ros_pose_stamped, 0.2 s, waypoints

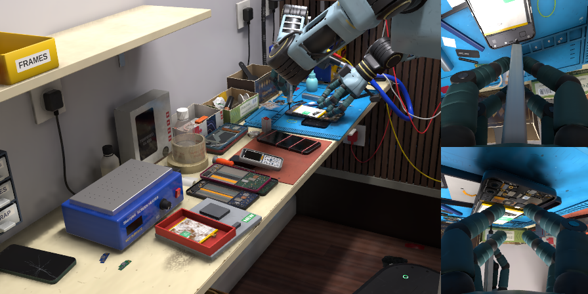R 378 -23 44, 54 46 -70, -66 75 -2, 20, tips 19 -18 131, 19 18 131, -19 18 131, -19 -18 131. L 511 4 81, 19 -4 -98, 7 100 -3, 7, tips 19 13 131, 19 -10 131, -19 -4 129, -19 6 130. Base. Camera -528 1255 645, 66 -62 -42, -70 -71 -5
right_pose: {position: {x: 0.3783, y: -0.0226, z: 0.0445}, orientation: {x: -0.328, y: 0.861, z: 0.130, w: 0.366}}
right_gripper: {position: 0.0197}
right_thumb: {thumb_x: 0.0187, thumb_y: -0.0179, thumb_z: 0.1313}
right_index: {index_x: 0.0186, index_y: 0.0180, index_z: 0.1313}
right_middle: {middle_x: -0.0186, middle_y: 0.0175, middle_z: 0.1309}
right_ring: {ring_x: -0.0186, ring_y: -0.0181, ring_z: 0.1310}
left_pose: {position: {x: 0.5109, y: 0.0037, z: 0.0807}, orientation: {x: 0.033, y: 0.995, z: -0.017, w: 0.098}}
left_gripper: {position: 0.0069}
left_thumb: {thumb_x: 0.0190, thumb_y: 0.0133, thumb_z: 0.1306}
left_index: {index_x: 0.0186, index_y: -0.0098, index_z: 0.1309}
left_middle: {middle_x: -0.0186, middle_y: -0.0042, middle_z: 0.1292}
left_ring: {ring_x: -0.0186, ring_y: 0.0059, ring_z: 0.1302}
base: {forward: 0.0000, left: 0.0000, turn_left: 0.000}

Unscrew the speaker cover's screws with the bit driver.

right_pose: {position: {x: 0.3791, y: -0.0233, z: 0.0332}, orientation: {x: -0.325, y: 0.865, z: 0.135, w: 0.359}}
right_gripper: {position: 0.0242}
right_thumb: {thumb_x: 0.0224, thumb_y: -0.0218, thumb_z: 0.1324}
right_index: {index_x: 0.0186, index_y: 0.0198, index_z: 0.1319}
right_middle: {middle_x: -0.0186, middle_y: 0.0177, middle_z: 0.1310}
right_ring: {ring_x: -0.0186, ring_y: -0.0183, ring_z: 0.1311}
left_pose: {position: {x: 0.5091, y: -0.0049, z: 0.0843}, orientation: {x: 0.218, y: 0.971, z: -0.034, w: 0.092}}
left_gripper: {position: 0.0000}
left_thumb: {thumb_x: 0.0193, thumb_y: -0.0027, thumb_z: 0.1237}
left_index: {index_x: 0.0176, index_y: 0.0141, index_z: 0.1179}
left_middle: {middle_x: -0.0186, middle_y: 0.0149, middle_z: 0.1178}
left_ring: {ring_x: -0.0186, ring_y: -0.0149, ring_z: 0.1183}
base: {forward: -0.0001, left: -0.0001, turn_left: 0.000}
